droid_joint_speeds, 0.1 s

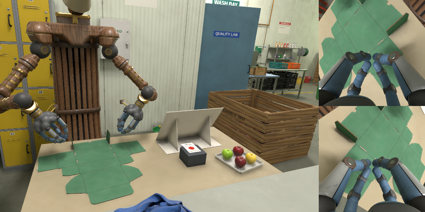R joints 61 46 -80 105 77 -87 38, 631 -151 129, -1 58 -82, 100 -1 -2, 12, tips 0 -16 179, 16 0 178, 0 16 179, -17 0 179. L joints 67 46 -81 106 77 -87 37, 623 192 128, 3 -58 -82, -100 -6 1, 12, tips 0 16 179, 16 0 179, 0 -16 179, -17 0 179. Torso joints 375. Base. Camera 1842 -153 682, -86 42 -29, 42 91 5

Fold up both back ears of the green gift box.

[-0.31, 0.05, 0.22, -0.51, -0.21, 0.33, 0.28, 0.93, 0.000, 0.000, 0.000, 0.000, 0.000, 0.000, 0.000, 0.000, 0.000, 0.000, 0.000, 0.000, -0.26, 0.03, 0.17, -0.44, -0.22, 0.41, 0.27, 0.94, 0.000, 0.000, 0.000, 0.000, 0.000, 0.000, 0.000, 0.000, 0.000, 0.000, 0.000, 0.000, 0.001, 0.000, 0.000, 0.00]
